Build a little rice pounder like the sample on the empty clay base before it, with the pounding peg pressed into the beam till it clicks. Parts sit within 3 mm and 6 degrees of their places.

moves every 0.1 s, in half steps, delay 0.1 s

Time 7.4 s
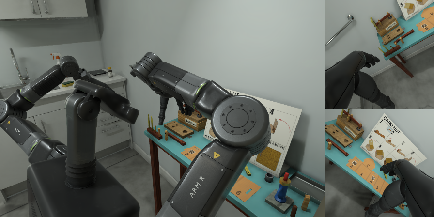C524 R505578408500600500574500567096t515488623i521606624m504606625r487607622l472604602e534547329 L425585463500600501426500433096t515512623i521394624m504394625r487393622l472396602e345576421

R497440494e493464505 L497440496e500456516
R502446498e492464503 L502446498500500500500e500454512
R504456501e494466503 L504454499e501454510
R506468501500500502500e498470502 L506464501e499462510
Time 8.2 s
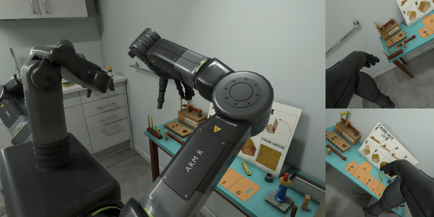C524 R506564408500600500574500567096t515488623i521606624m504606625r487607622l472604602e534537330 L426571463500600500426500433096t515512623i521394624m504394625r487393622l472396602e345563426

R499496496500500500500
R499496496
B501501501
B507505506
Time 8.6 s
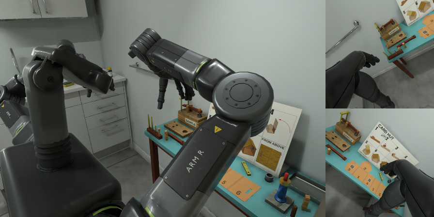C524 R506564408500600500574500567096t515488623i521606624m504606625r487607622l472604602e534537330 L426570463500600500426500433096t515512623i521394624m504394625r487393622l472396602e345563426

B516513514
B526522524
B536530532
B543535539
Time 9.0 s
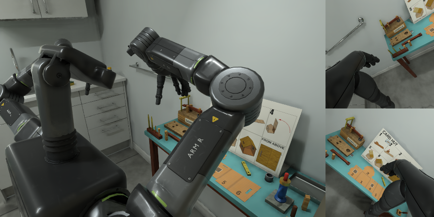C524 R503563420500600501571500570096t515488623i521606624m504606625r487607622l472604602e535537342 L420570471500600501429501429096t515512623i521394624m504394625r487393622l472396602e342564431

B547539542
B550543546
B549543545
B547541544
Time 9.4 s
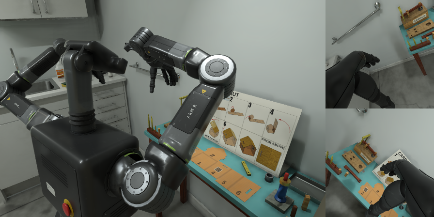C524 R493564456500600500562500579096t515488623i521606624m504606625r487607622l472604602e535537379 L405570496500600500439500421096t515512623i521394624m504394625r487393622l472396602e333564444

B544537540
B538531535
B530525527
B520517518
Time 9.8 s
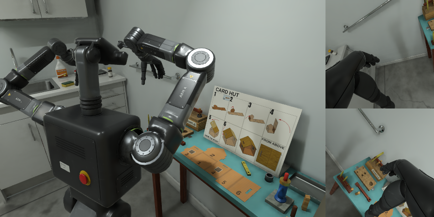C524 R481564485500600499552501585096t515488623i521606624m504606625r487607622l472604602e531537414 L389571515500600500448500415096t515512623i521394624m504394625r487393622l472396602e323563455

L501494490 B511509510
hold
hold
L504496497500500502500
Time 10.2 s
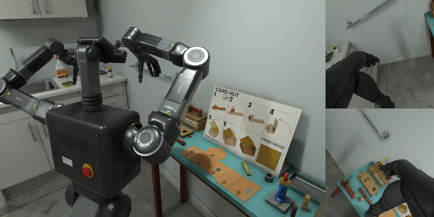C524 R478564490500600500550500587096t515488623i521606624m504606625r487607622l472604602e529537425 L385570518500600500450500413096t515512623i521394624m504394625r487393622l472396602e319563458

hold
hold
hold
hold
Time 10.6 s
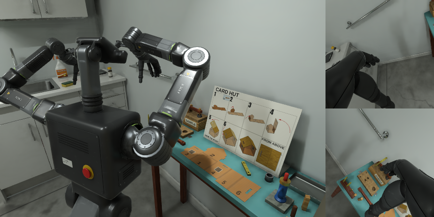C524 R478564490500600500550500586096t515488623i521606624m504606625r487607622l472604602e529537425 L385571518500600500450500413096t515512623i521394624m504394625r487393622l472396602e319563458

hold
hold
hold
hold
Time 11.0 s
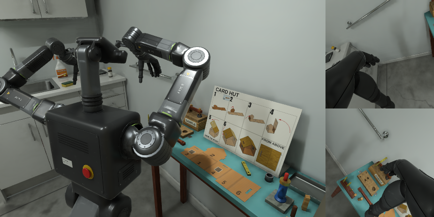C524 R478564490500600500550500586096t515488623i521606624m504606625r487607622l472604602e529537425 L385570518500600500450500413096t515512623i521394624m504394625r487393622l472396602e319563458

L502500500
L504506499498500498500
L506518499495498497500
L510534501491498495500e499542524
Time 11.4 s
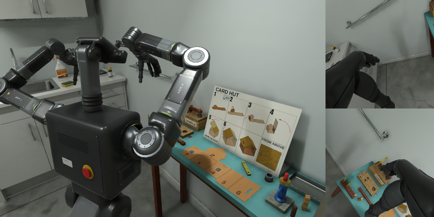C524 R478564490500600500550500586096t515488623i521606624m504606625r487607622l472604602e529537425 L385571518500600499450499413096t515512623i521394624m504394625r487393622l472396602e319563458

L519546503489498493500e503558538
L533556503487498492500e509568547
L547562501487498492500e516574554
L564564497487502494500e529580565
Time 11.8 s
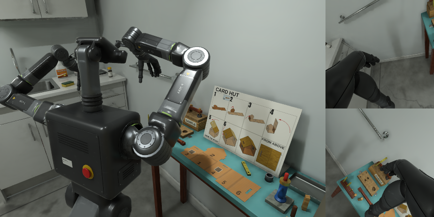C524 R478564490500600500550500586096t515488623i521606624m504606625r487607622l472604602e529537425 L389581519506599492451495413096t515512623i521394624m504394625r487393622l472396602e320573464

L579562491487506496500e543576575
L595556485490508497500e558566579
L610546478494510499500e570560583
L617534471500512500500e580546582
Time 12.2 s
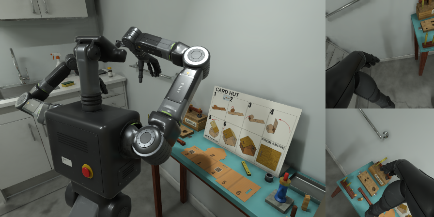C524 R478564490500600500550500586096t515488623i521606624m504606625r487607622l472604602e529537425 L405593517508598483448490415096t515512623i521394624m504394625r487393622l472396602e328588479

L620522463504514501500e594530580
L617512453507514505500e595516573
L610504448511514505500e600504567
L600498447515514506500e597494557
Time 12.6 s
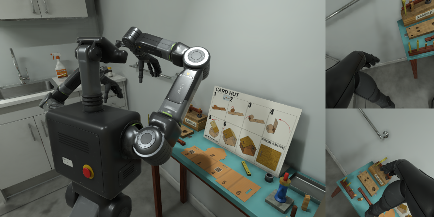C524 R478564490500600500550500586096t515488623i521606624m504606625r487607622l472604602e529537425 L428598510504599485441491420096t515512623i521394624m504394625r487393622l472396602e346595495

L584494450517512504500e589488544
L570492452515510504500e575480534
L555492458514508502500e562480524
L540492468510506503500e547484518
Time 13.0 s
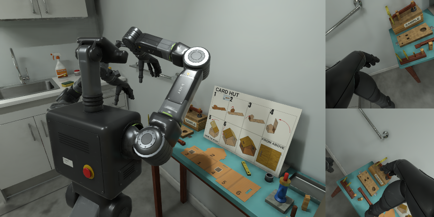C524 R478564490500600500550500586096t515488623i521606624m504606625r487607622l472604602e528537425 L444597501500600495435497424096t515512623i521394624m504394625r487393622l472396602e364592504

L525494478508504501500e530490510
hold
hold
hold
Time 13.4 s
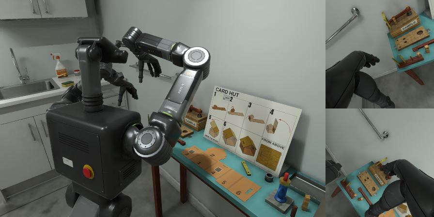C524 R478564490500600500550500586096t515488623i521606624m504606625r487607622l472604602e528537425 L448597498500600500433500426096t515512623i521394624m504394625r487393622l472396602e371590507

hold
hold
L503496495
L503496493
hold
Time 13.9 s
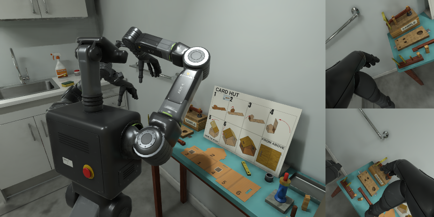C524 R478564490500600500550500586096t515488623i521606624m504606625r487607622l472604602e528537425 L448597498500600500433500426096t515512623i521394624m504394625r487393622l472396602e371590507

hold
hold
R514466514508496511500e507486481
R529434530513494522500e518486471
R540412539518492530500
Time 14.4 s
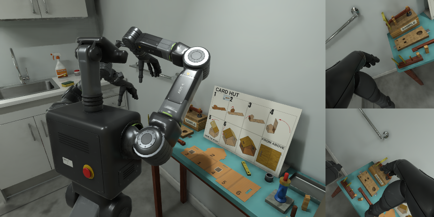C524 R478563491498600501549500587096t515488623i521606624m504606625r487607622l472604602e529536424 L448597498500600500433500426096t515512623i521394624m504394625r487393622l472396602e371590507

R540414539518492530500
R538414541518492530500
R536416541518492530500
R536418541518492530500
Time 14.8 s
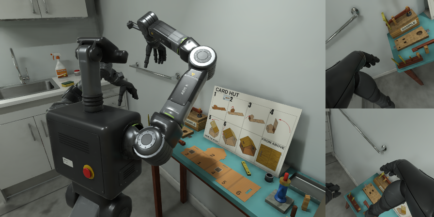C524 R485546500478597512545500589096t515488623i521606624m504606625r487607622l472604602e533536421 L448597498500600500433500426096t515512623i521394624m504394625r487393622l472396602e371590507

R538416541520492529500
R538416541520492529500
R534422538518494528500
R522448525511496519500
